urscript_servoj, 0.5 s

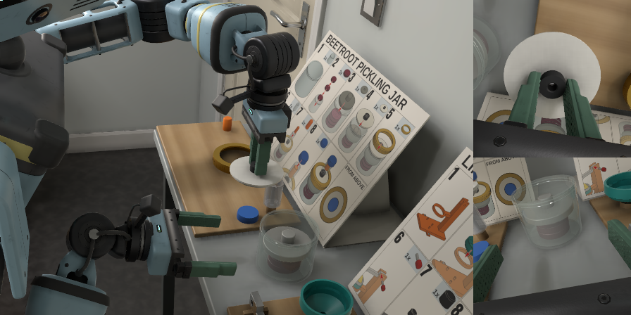R joints 31 9 -54 136 -54 -75 -135, 436 -65 66, 98 -2 -17, -2 -100 -1, 110. L joints 130 21 -92 88 -80 93 -112, 533 71 130, -1 0 -100, -1 100 0, 25. Torso joints 372. Base. Camera 228 -792 690, 25 82 -52, 97 -25 8
servoj([0.5491, 0.1629, -0.9453, 2.3741, -0.9461, -1.3080, -2.3535]) # right
rq_move(0) # right
servoj([2.2740, 0.3599, -1.6064, 1.5284, -1.3937, 1.6151, -1.9635]) # left
rq_move(196) # left
set_torso([0.372])
set_base([0.000, 0.000, 0.0000])

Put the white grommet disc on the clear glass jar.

servoj([0.5475, 0.1651, -0.9454, 2.3720, -0.9456, -1.3054, -2.3501]) # right
servoj([2.2768, 0.0088, -1.6067, 1.1441, -1.3824, 1.6206, -1.9969]) # left
rq_move(210) # left
set_torso([0.373])
set_base([0.000, 0.000, 0.0001])
